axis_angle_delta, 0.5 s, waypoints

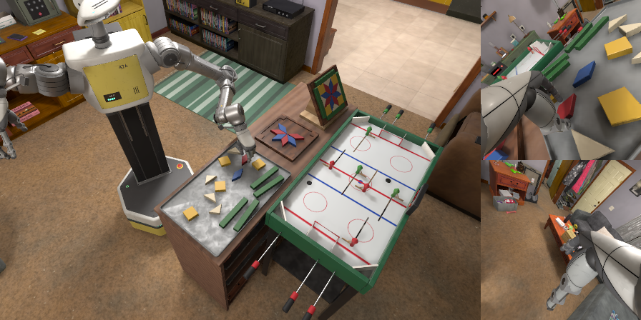R 376 -368 437, -1 0 -100, 91 -42 0, 104, tips 9 -10 133, 25 112 135, 7 113 135, -11 113 131. L 485 432 31, 1 1 -100, -99 -12 -2, 26, tips 14 -21 134, 16 -80 136, 7 -47 80, -11 -43 71. Base. Camera 1293 -21 1129, -56 30 -77, 46 89 0

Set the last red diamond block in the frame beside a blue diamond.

right position: 0.0 0.0 0.0; rotation: 1.00 0.04 -0.01 0.1
left position: 0.0 0.0 -0.6; rotation: -0.10 0.00 -1.00 0.7; gripper: 2.2; thumb: 0.1 -0.4 0.0; index: 0.0 0.5 0.0; middle: 0.0 0.0 0.0; ring: 0.0 0.0 0.0
base: 0.0 0.0 0.0
